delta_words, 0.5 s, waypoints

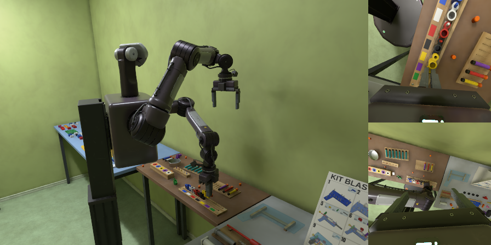R 187 254 1237, 0 100 0, 82 0 -58, 110. L 89 679 1160, -1 100 1, 62 0 79, 5. Base. Camera 741, -1 26 97, 100 5 0

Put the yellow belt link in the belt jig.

R away 1 tipaway 0 L right 2 down 6 tipaway 0 close 1 B500500500
